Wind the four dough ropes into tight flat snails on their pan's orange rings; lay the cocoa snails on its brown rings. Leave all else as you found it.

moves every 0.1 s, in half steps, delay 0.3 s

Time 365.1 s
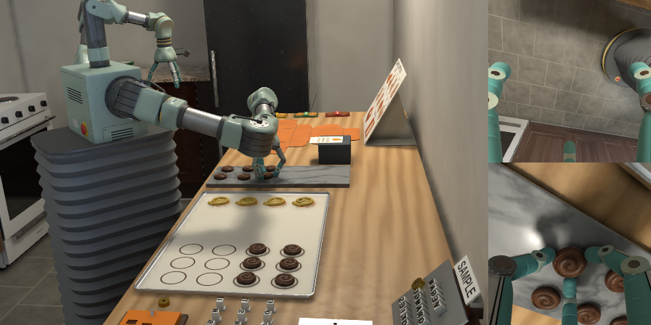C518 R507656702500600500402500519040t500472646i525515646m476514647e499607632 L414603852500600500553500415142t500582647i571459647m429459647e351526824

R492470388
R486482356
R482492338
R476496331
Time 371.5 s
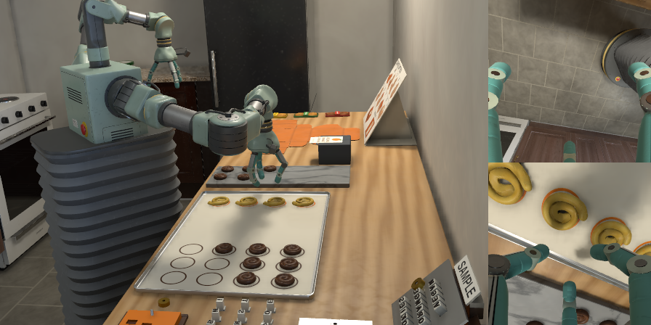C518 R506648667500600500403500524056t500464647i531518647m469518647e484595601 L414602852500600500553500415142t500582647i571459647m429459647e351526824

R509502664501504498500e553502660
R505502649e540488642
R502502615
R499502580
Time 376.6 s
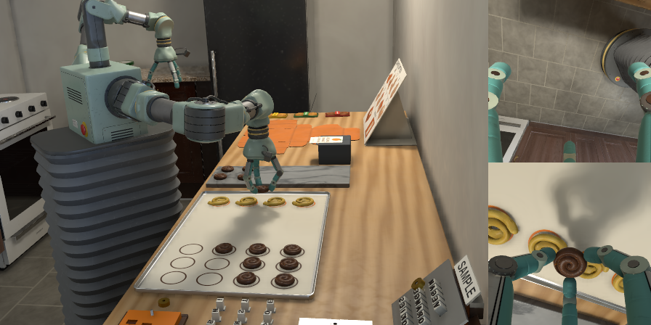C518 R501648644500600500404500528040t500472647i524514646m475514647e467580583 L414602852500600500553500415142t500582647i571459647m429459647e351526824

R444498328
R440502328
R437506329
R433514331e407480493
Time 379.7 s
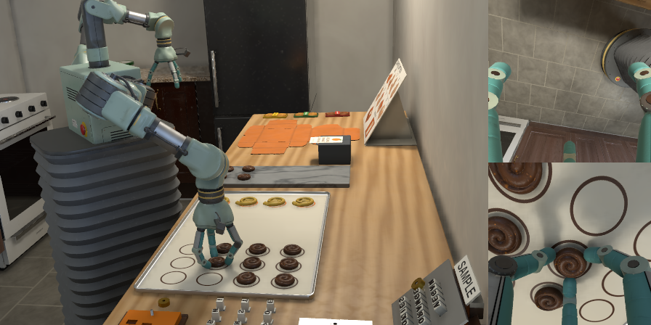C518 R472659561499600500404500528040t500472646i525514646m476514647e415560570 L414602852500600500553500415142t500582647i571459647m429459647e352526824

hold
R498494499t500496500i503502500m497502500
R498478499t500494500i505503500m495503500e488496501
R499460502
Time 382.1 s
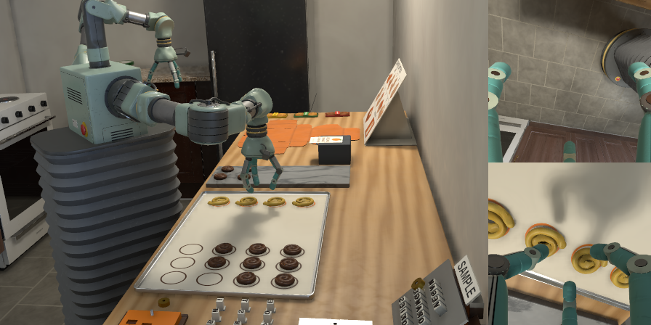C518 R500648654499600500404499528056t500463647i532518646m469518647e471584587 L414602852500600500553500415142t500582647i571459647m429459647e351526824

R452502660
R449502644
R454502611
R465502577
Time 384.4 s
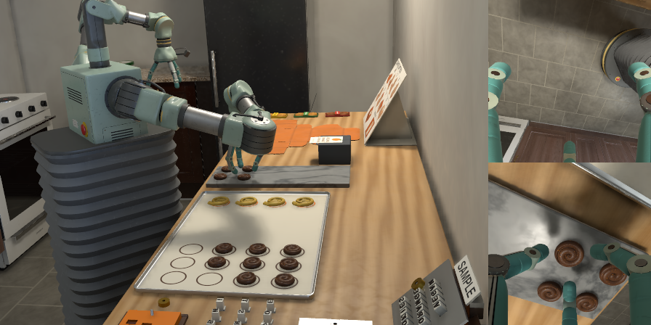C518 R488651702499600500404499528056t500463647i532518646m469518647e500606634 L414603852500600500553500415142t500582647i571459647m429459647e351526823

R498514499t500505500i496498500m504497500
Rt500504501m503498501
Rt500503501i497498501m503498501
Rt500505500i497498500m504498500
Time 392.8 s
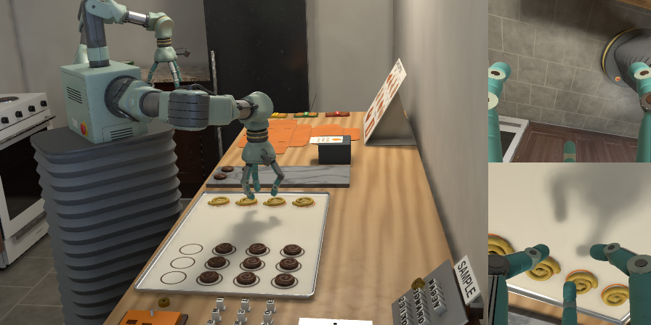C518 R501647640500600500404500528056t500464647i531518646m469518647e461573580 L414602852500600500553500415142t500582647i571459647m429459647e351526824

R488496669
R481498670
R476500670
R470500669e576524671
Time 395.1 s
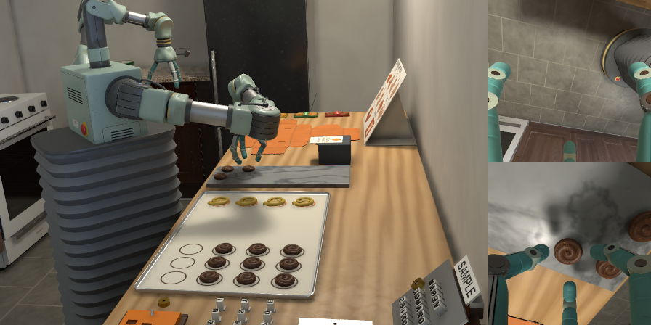C518 R492649723500600500404500528056t500464647i531518646m469518647e505602654 L414603852500600500553500415142t500582647i571459647m429459647e351526823

hold
R498508499
R500520500
R499532502
R502536501t500504500i497498500m503498500
R500532500t500503499m504498499
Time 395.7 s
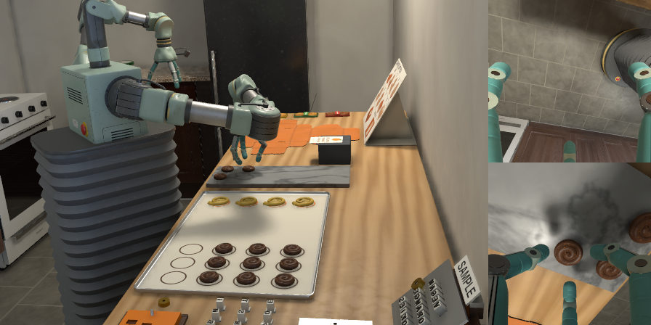C518 R492649722500600500404500528056t500464647i531518646m469518647e505602654 L414603852500600500553500415142t500582647i571459647m429459647e351526823

R500524500t500504499i496497499m505497499
Rt500505500i496498500m504498500
Rt500503501m503498501
Rt500503501i497498501m503498501
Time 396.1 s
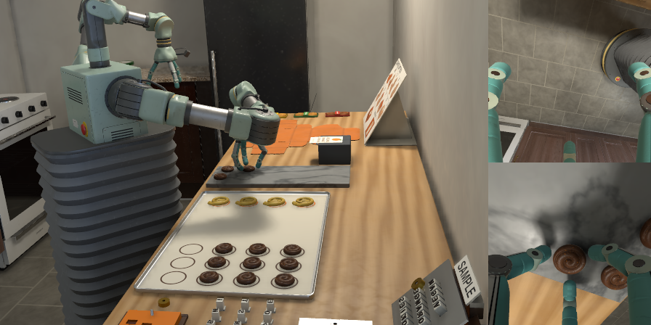C518 R492655723500600500404500528050t500467646i529517646m471517646e504605654 L414603852500600500553500415142t500582647i571459647m429459647e351526823

R499498497t500504500i497498500m504498500
Rt500505500i499499500m501499500
Rt500503499i497498499m504498499
Ri495498498m505497498
R499496497
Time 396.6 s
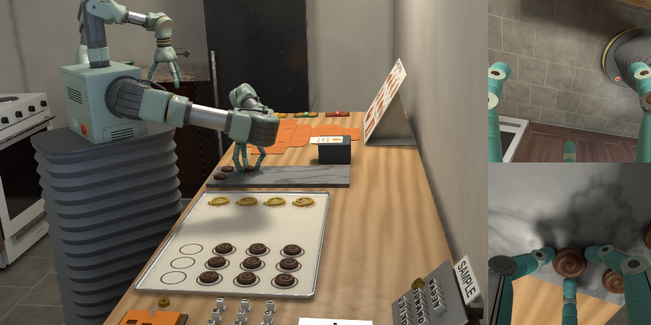C518 R492656723500600500404500528042t500472647i526515647m475515647e503606654 L414603852500600500553500415142t500582647i571459647m429459647e351526823

R499484497
R500470496t500503499i496498499
R506456483
R515452465
R532460429
R545470395
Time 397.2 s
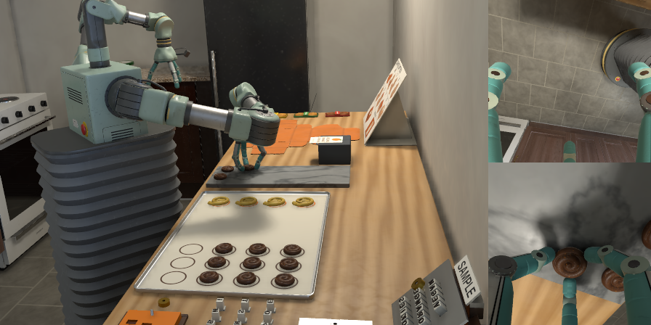C518 R492655723500600500404500528041t500472647i525514646m476514647e504605654 L414603852500600500553500415142t500582647i571459647m429459647e351526823

R551484360
R550492339
R543496329
R533498326
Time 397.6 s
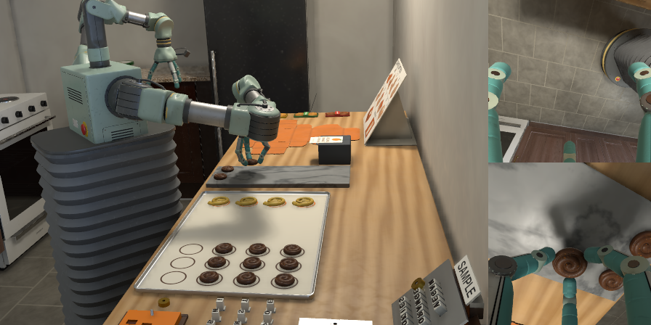C518 R496648714500600500404500528040t500472647i525514646m476514646e504600645 L414603852500600500553500415142t500582647i571459647m429459647e351526823

R518496325
R507498324
R493496324
R483498323
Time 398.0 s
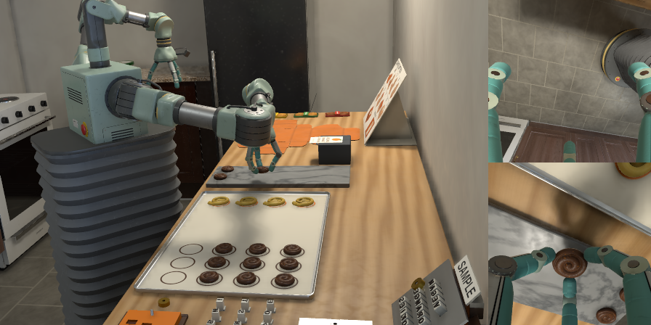C518 R504648687500600500404500528040t500472647i524514646m476514646e496595617 L414602852500600500553500415142t500582647i571459647m429459647e351526823

R470496325
R458496328
R445496331
R433496336
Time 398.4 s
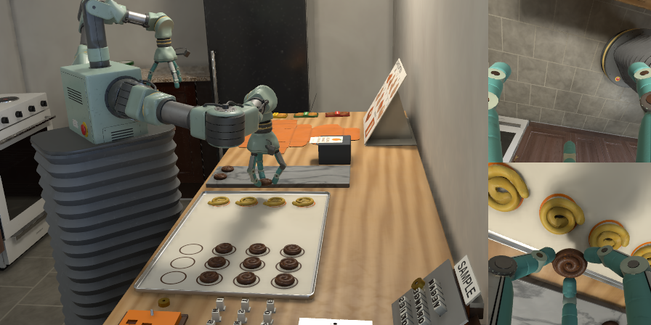C518 R504648658500600500404500528040t500472647i524514646m476514646e478587593 L414602852500600500553500415142t500582647i571459647m429459647e351526824

R422496341e346416446
R412498347e340430457
R400502353
R389508360
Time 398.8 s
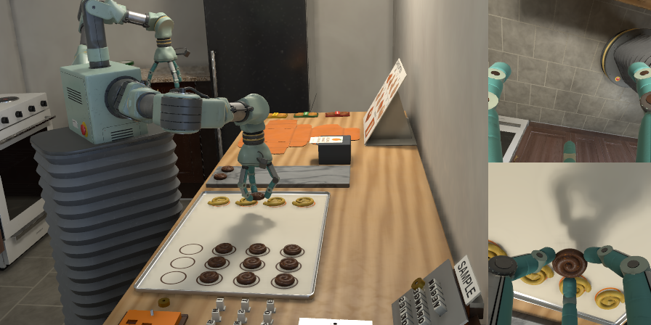C518 R497648630500600500404500528040t500472647i524514646m476514646e454572577 L414602852500600500553500415142t500582647i571459647m429459647e351526824

R380516369
R373522379e356468505
R376526396e367478511
R386528415e390492513
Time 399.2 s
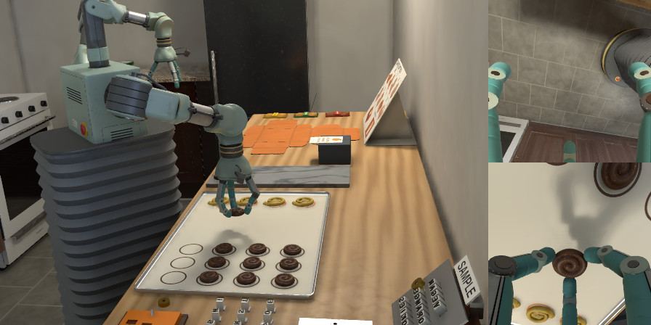C518 R481648605500600500404500528040t500472647i524514646m476514646e427561571 L414602852500600500553500415142t500582647i571459647m429459647e351526824

R415524443
R446518466
R472510484
hold
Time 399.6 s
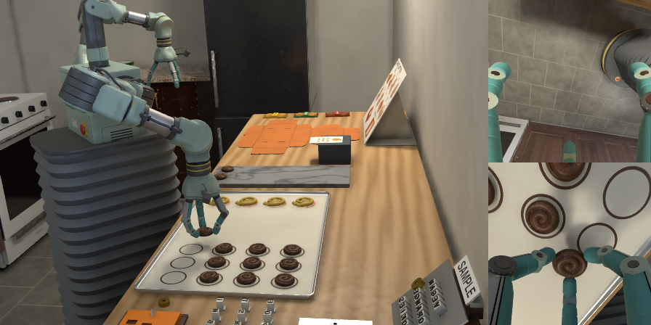C518 R461653587500600500404500528040t500472647i524514646m476514646e404556572 L414602852500600500553500415142t500582647i571459647m429459647e352526824

Rt500503499i498497499m503498499
hold
hold
hold
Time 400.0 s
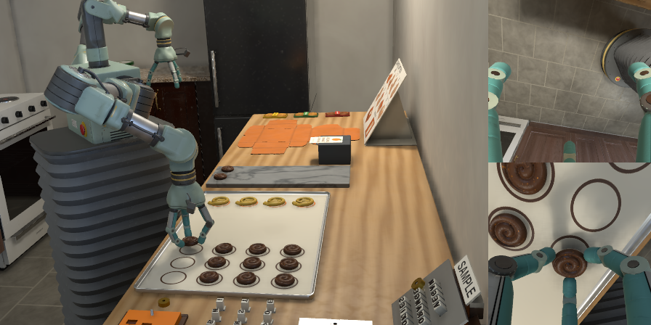C518 R455655583500600500404500528040t500472647i524514646m476514646e398556573 L414602852500600500553500415142t500582647i571459647m429459647e352526824

hold
R499498502
Ri496499499m502498499
hold
hold
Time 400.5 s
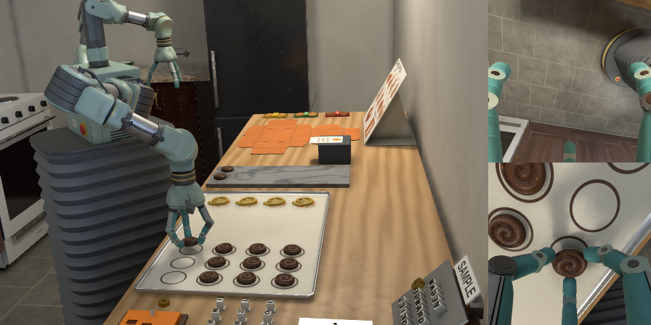C518 R454655583500600500404500528040t500472646i525513646m476514646e398556573 L414602852500600500553500415142t500582647i571459647m429459647e352526824

R498508499
R498518499
R498524499
R498520499
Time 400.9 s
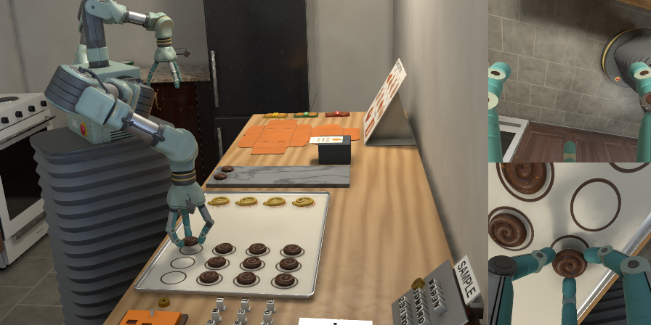C518 R455655583500600500404500528040t500472646i524514646m476514646e398556573 L414602852500600500553500415142t500582647i571459647m429459647e352526824

hold
Rt500502499i498498499m502499499
Rt500501500i499499500m501500500
Rt500499500i501500500m499500500
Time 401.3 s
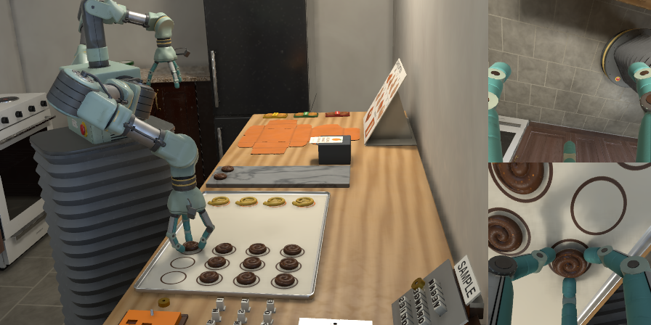C518 R455659583500600500404500528040t500472646i524514646m476514646e399558572 L414602852500600500553500415142t500582647i571459647m429459647e352526824

Rt500498500i502501500m498501500
hold
hold
R498496499t500496500i503502500m497502500
R498480499t500494500i505503500m495503500
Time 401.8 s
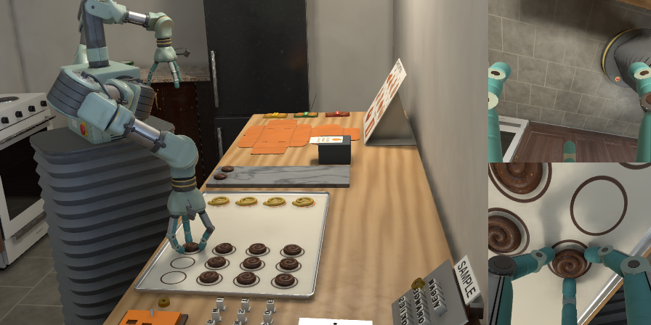C518 R455659583500600500404500528042t500471647i525515646m475514646e399558572 L414602852500600500553500415142t500582647i571459647m429459647e352526824

R502460501t500494500m495503500
R512442508500502500500
R530436520500504500500
R561446543500508500500e549488496
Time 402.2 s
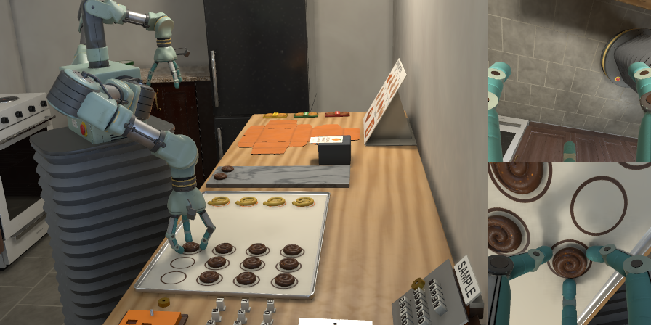C518 R455659583500600500404500528049t500467646i528516646m472516646e399558572 L414602852500600500553500415142t500582647i571459647m429459647e352526824

R593462565500510500500e588508486
R615480592500512500500e624526482
R623492610500512500500e649540486
R620498626500512500500e660554494
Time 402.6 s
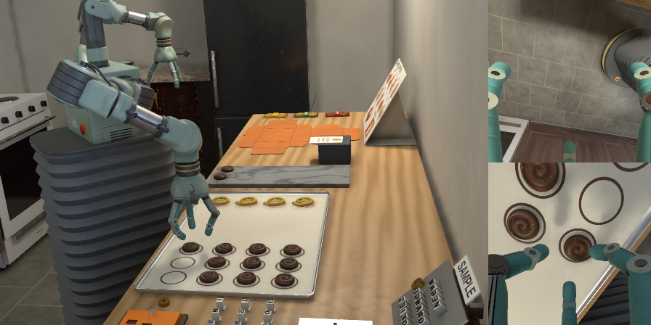C518 R459649586500600500404500530056t500464646i531518646m469518646e401553573 L413602852500600500553500415142t500582647i571459647m429459647e352526824

R610498637501512498500
R598498647501512498500
R585498655501514498500
R572498662500514500500
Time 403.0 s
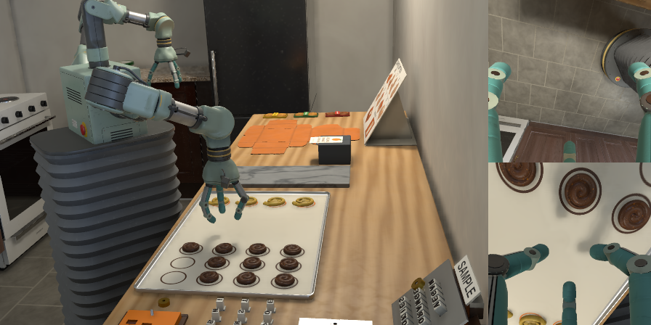C518 R478647602499600499407500536056t500463646i531518646m468518646e423558571 L414602852500600500553500415142t500582647i571459647m429459647e352526824

R560498668500514500500
R545498671501512498500
R532498676501512498500
R515496678503512499500
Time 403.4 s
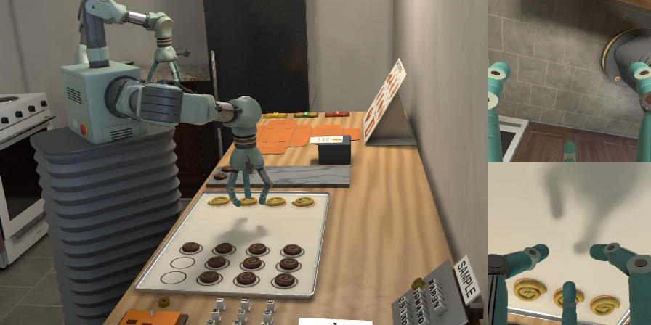C518 R494647627500600499410500543056t500463646i531518646m468518646e450570575 L414602852500600500553500415142t500582647i571459647m429459647e351526824

R502496681503512499500e634584638
R487496680500512500500
R473496677500512500500
R457498673500512500500
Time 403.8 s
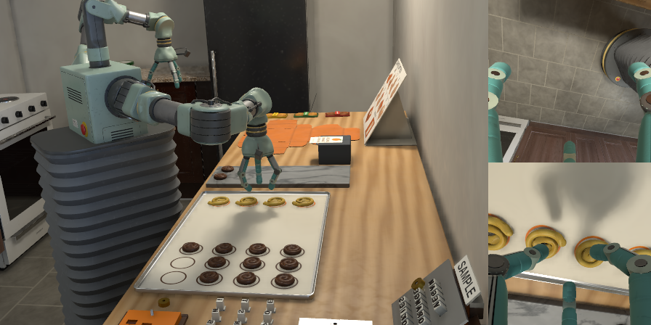C518 R501647656500600500413500549056t500463646i531518646m468518646e475586590 L414602852500600500553500415142t500582647i571459647m429459647e351526824

R443500669501512498500
R430502664501512498500
R418502656500512500500
R410502645502514501500e530524679
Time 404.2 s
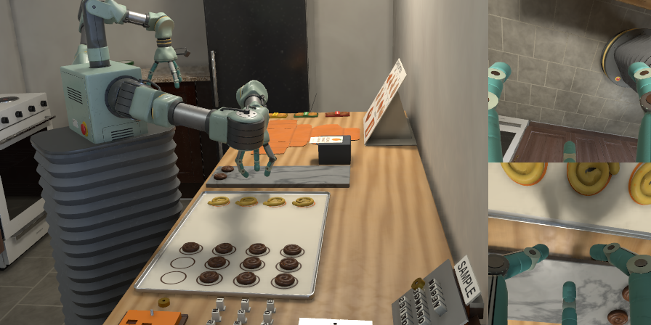C518 R498647685499600500417500555056t500463646i531518646m468518646e494597616 L414602852500600500553500415142t500582647i571459647m429459647e351526824

R409504626502512501500e517514661
R424502596503512499500e507500627
R443502563e502492589
R468500531
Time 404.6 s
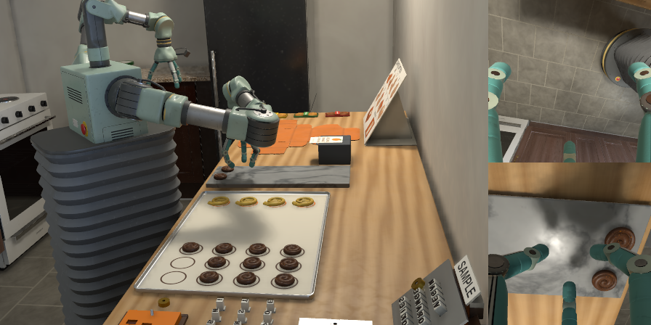C518 R486648712500600499421500561056t500463646i531518646m468518646e503603646 L414603852500600500553500415142t500582647i571459647m429459647e351526824

R484500510502502501500
hold
hold
hold
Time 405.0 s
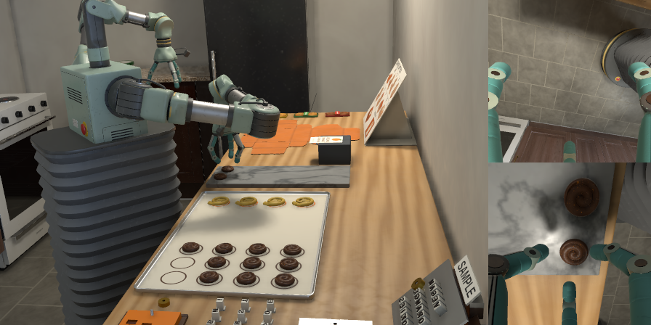C518 R475649725500600500424500565056t500463646i531518646m468518646e504602663 L413603852500600500553500415142t500582647i571459647m429459647e351526823

hold
hold
hold
R500498496
hold
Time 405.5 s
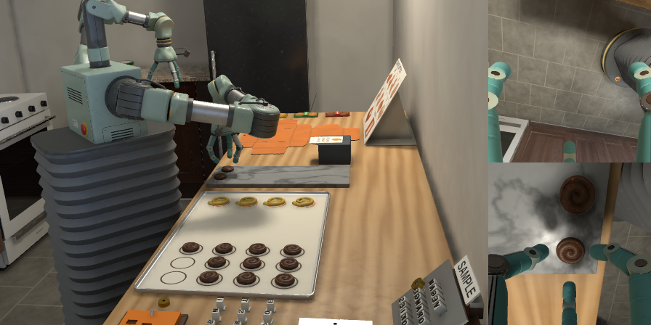C518 R475649726500600500424500565056t500463646i531518646m468518646e504603663 L414603852500600500553500415142t500582647i571459647m429459647e351526823

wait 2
R499508497
R499520497
R497532496
R497536496t500504500i497498500m503498500
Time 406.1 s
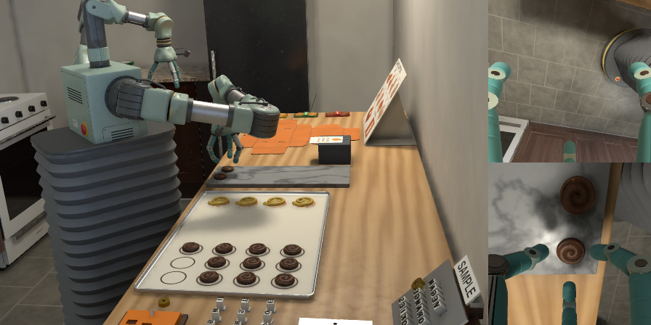C518 R475649726500600500424500565056t500463646i531518646m468518646e504603663 L414603852500600500553500415142t500582647i571459647m429459647e351526823

R496532498t500502500
R499524497t500503499i496498499m505498499
Rt500505500i496498500m504498500
R499506497t500504500m504498500
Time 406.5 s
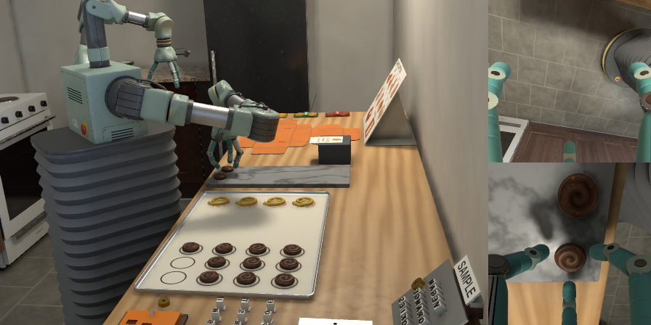C518 R474654725500600500424500565053t500465646i530517646m470517646e504605662 L414603852500600500553500415142t500582647i571459647m429459647e351526823

R499500497t500503501i497498501
Rt500504500i497498500m503498500
Rt500504500i496498500m501500500
Rt500501500i499499500
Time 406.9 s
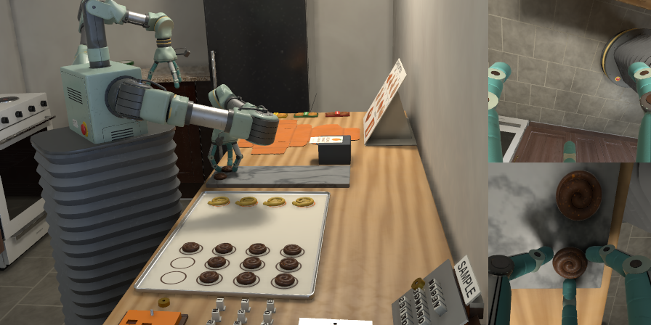C518 R474657725500600500424500565044t500470646i526515646m474515646e503608662 L414603852500600500553500415142t500582647i571459647m429459647e351526823

Rt500503499i496497499m504498499
R499496497
R499484497t500504499i495497498m505497499
R502470496
R511456488
R523452472500498500500
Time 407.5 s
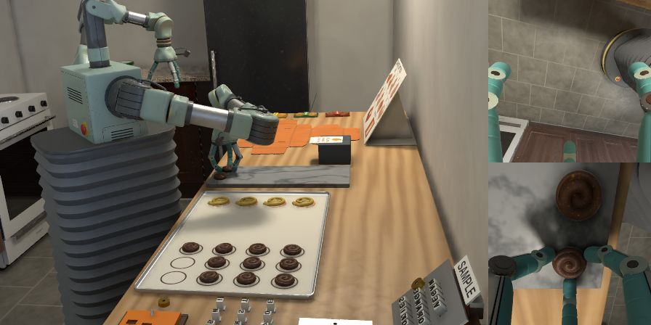C518 R474656725500600500424500565041t500472647i525514647m475514646e503608662 L414603852500600500553500415142t500582647i571459647m429459647e351526823

R546458440500494500500
R568470411500492500500
R583484381500492500500
R586492362500492500500
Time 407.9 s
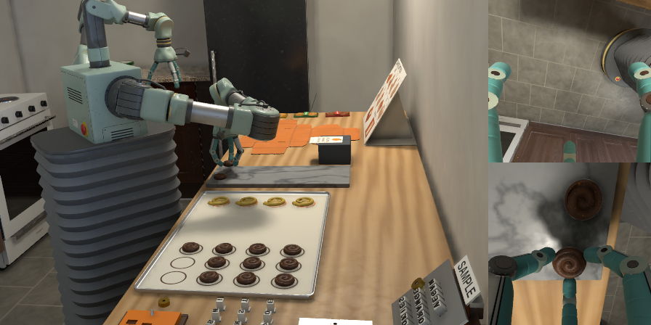C518 R477650723500600500424500565040t500472647i524514646m475514647e504604661 L414603852500600500553500415142t500582647i571459647m429459647e351526823

R580496348500492500500
R572498341498490499500
R559498337498490499500
R549498334498490499500
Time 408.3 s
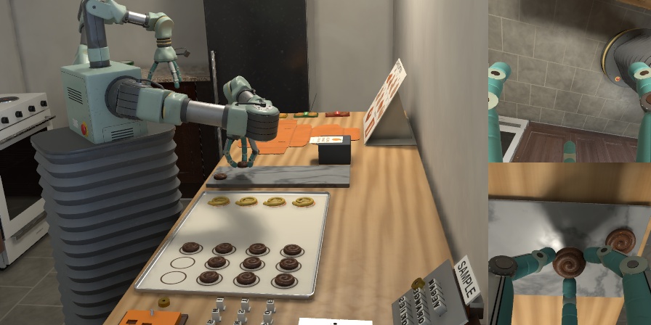C518 R490648705500600500421500561040t500472647i524514646m475514647e503598639 L414602852500600500553500415142t500582647i571459647m429459647e351526823

R534498331500492500500
R525498328500492500500
R512496327500492500500
R501496326498492499500
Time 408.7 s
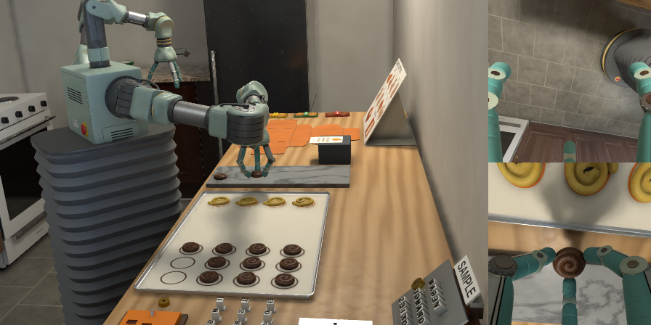C518 R500648678500600500418500557040t500472647i524514646m476514647e493592611 L414602852500600500553500415142t500582647i571459647m429459647e351526824

R488496325498492499500
R477498329498492499500i496499499
R463498331500492500500
R455496333500490500500e358438439
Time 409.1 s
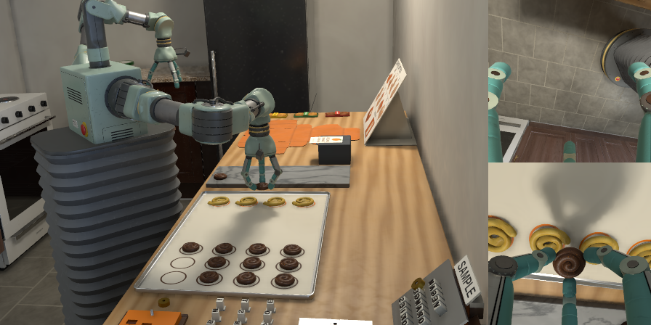C518 R502648649500600500415500553040t500472647i524514646m476514647e474584589 L414602852500600500553500415142t500582647i571459647m429459647e351526824

R442496336500490500500e356444451
R433496340498490499500e357450463
R419498346498492499500e358452475
R410498351498492499500e361456485
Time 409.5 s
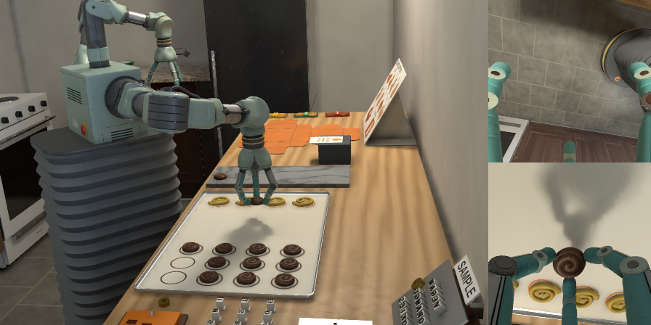C518 R497648621500600500413500549039t500473647i524514646m476514647e450572575 L414602852500600500553500415142t500582647i571459647m429459647e351526824

R399502359500492500500e366464494
R391508366500492500500e368470503
R381516372500492500500e372478509
R376522383500490500500e383486514
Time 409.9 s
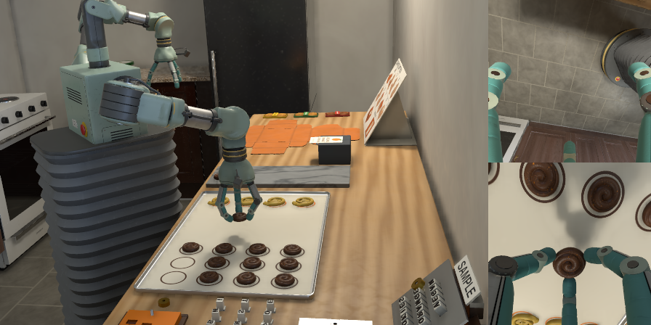C518 R484648596500600500410500544039t500473647i524514646m476514647e426564570 L414602852500600500553500415142t500582647i571459647m429459647e351526824

R379526398500490500500e391496516
R390528417500490500500m505498498
R417524442
R446518466
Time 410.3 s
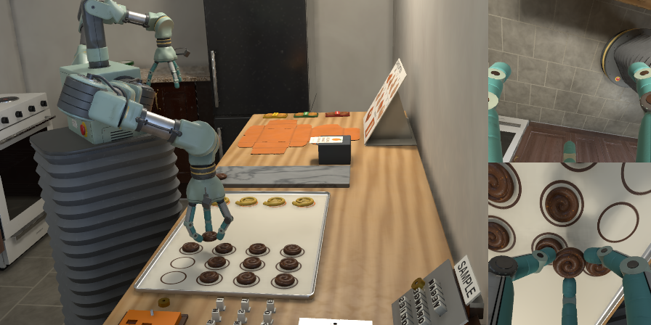C518 R465651575500600500408500540039t500473647i524514646m476514647e404560571 L414602852500600500553500415142t500582647i571459647m429459647e351526824

R474510485497498501500
hold
R496500498
hold
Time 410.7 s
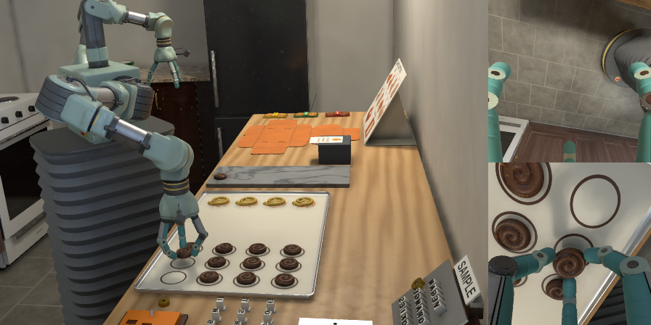C518 R452655565500600500407500536039t500473647i524514646m476514646e392561573 L414602852500600500553500415142t500582647i571459647m429459647e352526824

hold
hold
hold
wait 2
R499508502
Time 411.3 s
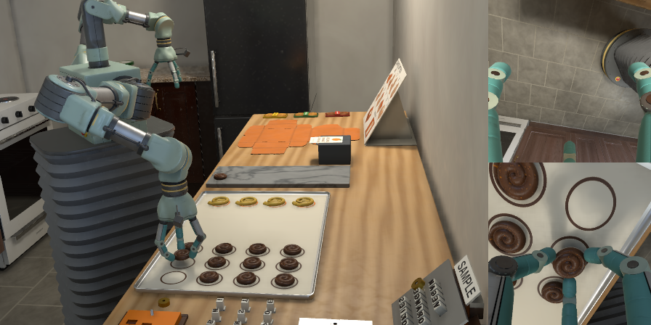C518 R451655565500600499407500536039t500473647i524514646m476514646e391561573 L414602852500600500553500415142t500582647i571459647m429459647e352526824

R498518504
R498522504
R497518501
R498510499
Rt500502499i497498499m503499499
Rt500501500i499499500m501500500
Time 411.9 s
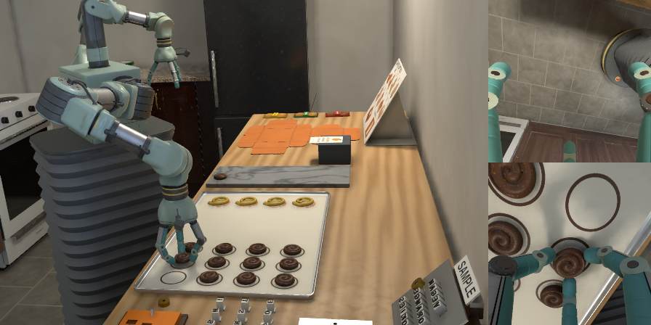C518 R451658566500600499407500536039t500473647i524514646m476514646e392562573 L414602852500600500553500415142t500582647i571459647m429459647e352526824

Rt500499500i501500500m499500500
Rt500498500i502501500m498501500
hold
hold
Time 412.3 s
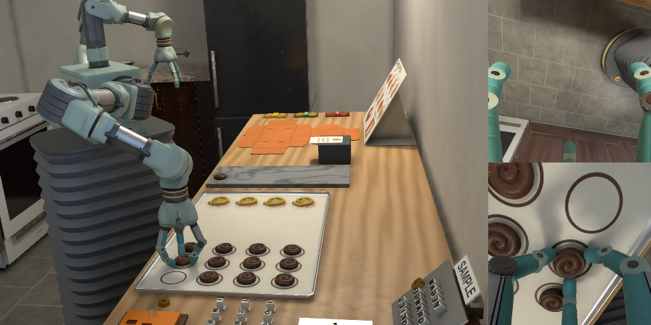C518 R451659565500600499407500536040t500472647i524514647m476514646e392563573 L414602852500600500553500415142t500582647i571459647m429459647e352526824

R498496499t500496500i503502500m497502500
R498480499t500493500i505503500m495503500
R499460502i505503500
R511442510
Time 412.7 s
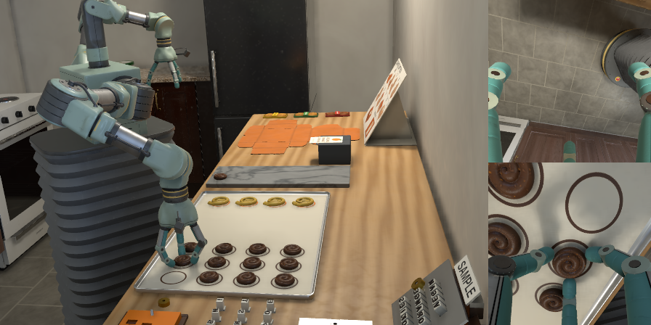C518 R451659565500600499407500536044t500470647i526515647m474515646e392563573 L414602852500600500553500415142t500582647i571459647m429459647e352526824

R524436523m498501500
R551446549e535478498
R575462577e562492489
R594480602e588508482
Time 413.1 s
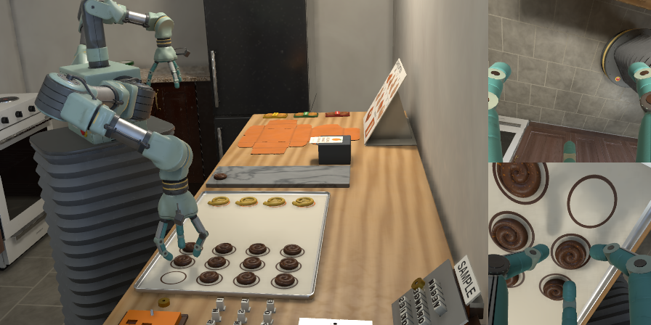C518 R452653566500600499407500536056t500464647i531518647m469518646e392560573 L414602852500600500553500415142t500582647i571459647m429459647e352526824

R600490621e607516480
R596496632
R589498642503500499500
R579498648
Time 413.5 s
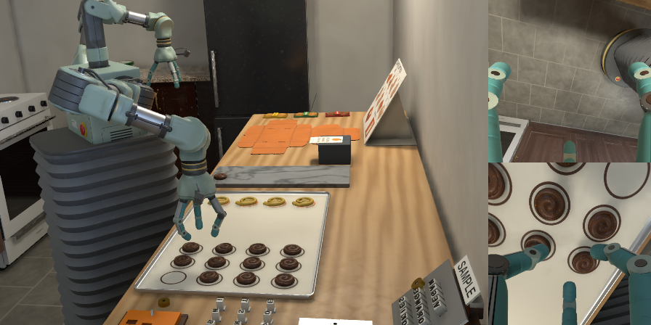C518 R464647579500600499407500536057t500464647i531518647m468518646e400557572 L414603852500600500553500415142t500582647i571459647m429459647e352526824

R569498654
R559498658e644552513
R548498661e649562524
R538498663
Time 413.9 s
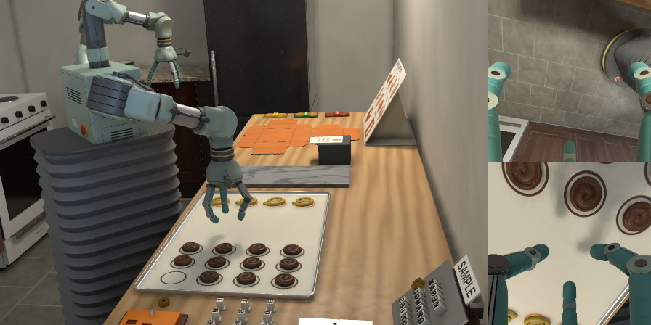C518 R480647602500600500407500536057t500464647i531518647m468518646e420561570 L414602852500600500553500415142t500582647i571459647m429459647e352526824

R527498667
R516498667
R503498670500500500500
R491496668
